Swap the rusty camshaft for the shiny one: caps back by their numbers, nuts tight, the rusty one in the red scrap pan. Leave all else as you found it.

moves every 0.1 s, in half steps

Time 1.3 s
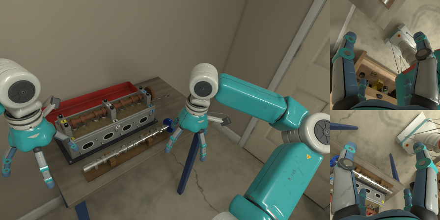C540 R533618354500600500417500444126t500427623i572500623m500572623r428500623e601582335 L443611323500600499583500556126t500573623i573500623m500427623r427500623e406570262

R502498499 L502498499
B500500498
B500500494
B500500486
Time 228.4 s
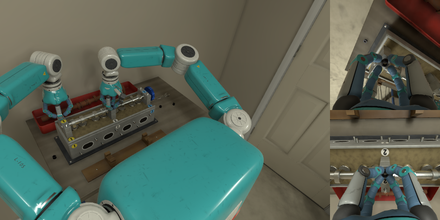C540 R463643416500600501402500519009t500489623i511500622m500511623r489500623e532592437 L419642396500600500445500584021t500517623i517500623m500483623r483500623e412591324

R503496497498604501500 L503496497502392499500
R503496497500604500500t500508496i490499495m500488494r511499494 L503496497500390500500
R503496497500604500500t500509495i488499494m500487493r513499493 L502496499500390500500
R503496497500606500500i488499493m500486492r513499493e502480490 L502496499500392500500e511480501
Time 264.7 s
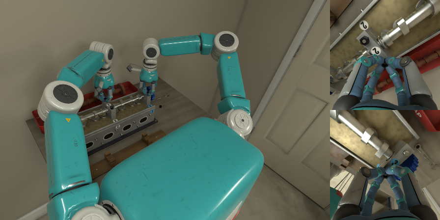C540 R498643446500600500581500559010t500490623i511500623m500513622r488500623e570578445 L455642426500600500433500426008t500511622i511500622m500489623r489500622e445592354

R506498500500494500500t500498500i503500500m500503500r497500500 L502498499500506500500
R503498500500482500500t500497500i503500500m500504500r497500499 L502498499498518501500
R502496499500464500500i503500500r497500500 L502498499498536501500
R502496499500438500500m500500499r498500500 L502498499500562500500
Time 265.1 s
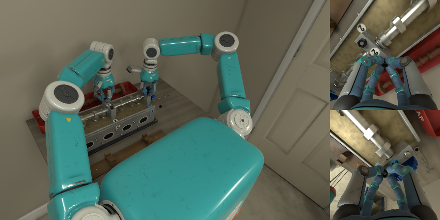C540 R498643447500600500571500570017t500487623i514500623m500517623r484500623e570578446 L455642426500600500423500437008t500511622i511500622m500489623r489500622e445593354

R502498499500410500500t500497500i502500500m500499500r499500500 L502498499500590500500
R500498500500394500500t500497500i502500500m500499500e501512507 L502498499500606500500
R502496499500388500500t500497500m500501501 L502498499500612500500
R500496497500388500500r499500500 L502498499498614501500
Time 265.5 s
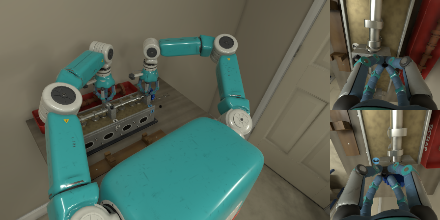C540 R498643447500600500505500600019t500484623i516500623m500516622r484500623e571581448 L455642426500600500400500505008t500511622i511500622m500489623r489500622e444594355

R502498499500388500500 L502498499498612501500
R502498499500388500500e501514507 L502498499500612500500
R502496499500386500500 L502498499500614500500
R502496499500386500500 L502498499500614500500
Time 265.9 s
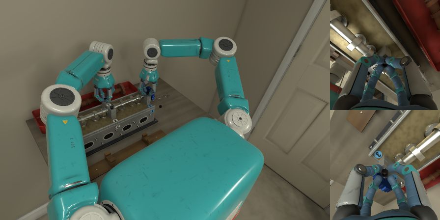C540 R498643447500600500429500571021t500483623i517500623m500517623r483500623e571585450 L455642426500600500437500578008t500511623i511500622m500489623r489500622e443596355

R500498500500388500500 L502498499498612501500
R502498499502388499500e497512505 L500498497500612500500
R502498499502388499500 L500498497500612500500t500491495i487500493m500516491
R500496497500388500500 L500498497500612500500
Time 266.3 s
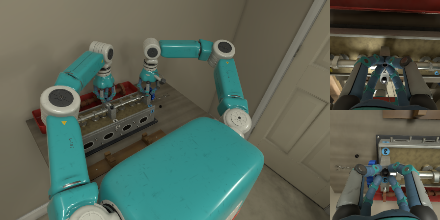C540 R498643447500600500400500495021t500483623i517500623m500517623r483500623e571589451 L455642426500600500515500599008t500511623i511500622m500489623r489500622e443597355

R500498497499388498500e498512504 L502498499500614500500
R502498499500388500500 L502498499500614500500
R502496499500386500500 L502498499501612502500
R502496499500386500500 L502498499500612503500
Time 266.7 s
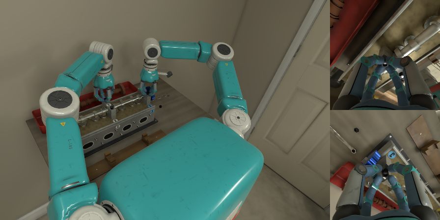C540 R498643447500600500436500423021t500483623i517500623m500517623r483500623e571592453 L455643426500600500583500555008t500511623i511500622m500489623r489500622e443599355

R500498497500388500500e498510504 L502498499500614500500
R502498499500388500500 L502498499499614498500
R502498499500386500500 L502498499500612500500
R502498499500386500500 L502498499498612501500
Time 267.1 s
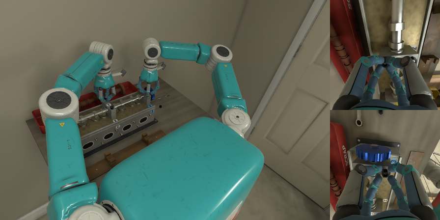C540 R498643447500600499515499401021t500483623i517500623m500517623r483500623e570595454 L455643426500600500597500475008t500511623i511500622m500489623r489500622e442600356

R502496499500388500500e500510503 L502498499498612501500
R502496499500388500500 L502498499500614500500
R502496499500388500500 L502498499500612500500
R500498500500416500500 L502498499500584500500
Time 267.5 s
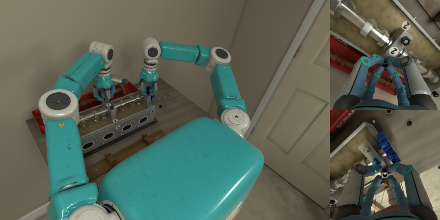C540 R498643447500600499583499445021t500483623i517500623m500517623r483500623e570598455 L455643426500600500547500412008t500511623i511500622m500489623r489500622e442601356

R502498499501462502500 L502498499500540500500
hold
hold
Lm500515492r512500494
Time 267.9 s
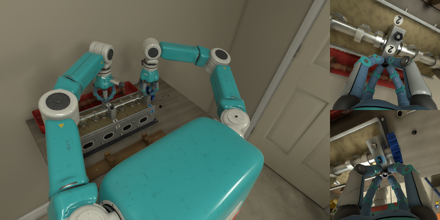C540 R498643447500600500591500459021t500483623i517500623m500517623r483500623e570599455 L455643426500600500530500405008t500511623i511500622m500489623r489500622e442601356

Rt500504500i495500500m500495500r504500500 L502498499500498500500t500496498i494500497m500507496r506500497
R502496499500504500500 L502498499500496500500t500501500i501500500m500499500r499500500
R503496497500506500500t500504500r504500500e500490497 L502498499500494500500t500502500i502500500m500498500r498500500
R503496497500508500500t500504500i495500500m500495500r505500500 L502498499500490500500t500503500i503500500m500497500r497500500
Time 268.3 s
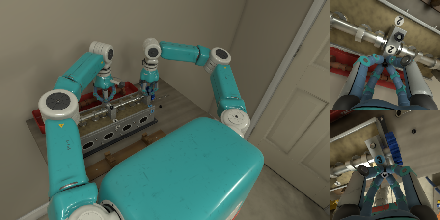C540 R499643447500600500590500457013t500487623i513500623m500513623r486500623e570598455 L455643426500600500534500406012t500513623i513500623m500487623r487500623e442601356

R502496499500524500500t500504500i495500500m500495500r505500500 L502498499500476500500t500503500i503500500m500497500r497500500
R502498499500546500500t500499500i499500500m500495500r500500499 L502496499500456500500
R500498497500574500500t500503498i495500497m500495497r505500497 L500496497500426500500t500502500i502500500m500497500
R500498497500598500500t500507496i489500494m500489493r511500494 L500496497501400502500r499500500
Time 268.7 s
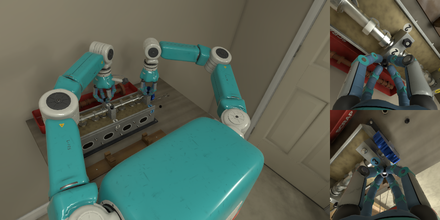C540 R499643446500600500564500423011t500487623i511500623m500511624r487500623e570597454 L455643426500600500569500428018t500516623i516500623m500484623r484500623e442601356

R500498500500610500500t500510495i487500493m500487492r513500494e502486496 L500496500501390502500t500502500i502500500r499500500
R500498500500612500500t500507496i490500494m500490494r510500495 L502496499502388499500r499500500
R502496499501614502500t500508496i489500494m500488494r510500495 L502496499502388499500r499500500
R500496500501614502500t500506497i491500495m500490495r509500496e503484495 L500498500500388500500
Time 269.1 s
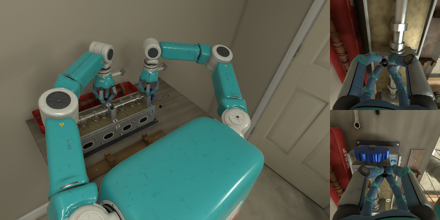C540 R499643446500600500486500401009t500488623i511500623m500511623r488500623e571595454 L455642426500600500600500503021t500517623i517500623m500483623r483500623e442600355

R500496500500612500500 L502498499500388500500
R502496499500612500500t500507496i490500494m500489493r510500495 L502498499500386500500
R500496500500612500500t500508496i488500494m500487493r511500494e500486494 L500496500500386500500
R502496499500614500500t500507497i490500495m500489494r510500495 L502496499500388500500
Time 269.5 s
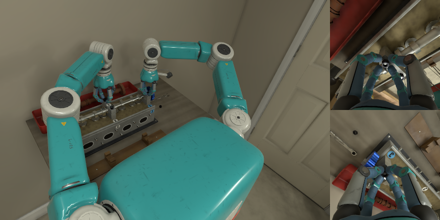C540 R498643446500600500418500443009t500488623i511500623m500511623r488500623e571591452 L455643426500600499565500576021t500517623i517500623m500483623r483500623e443599356

R502496499500614500500r509500495 L503496497503388500500
R502496499500612500500t500508496i488500493m500487493r511500494e502482493 L502498499501386502500
R502496499501612502500 L502498499500388500500
R502496499501612502500 L502496499502388499500
